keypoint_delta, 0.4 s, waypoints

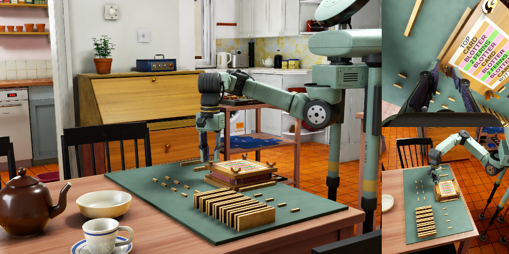R 61 354 1515, 0 100 1, 89 0 -46, 30. Base. Camera 1199, 0 16 99, 100 2 0

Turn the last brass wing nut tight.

R516483474493500479504500518 B500500500
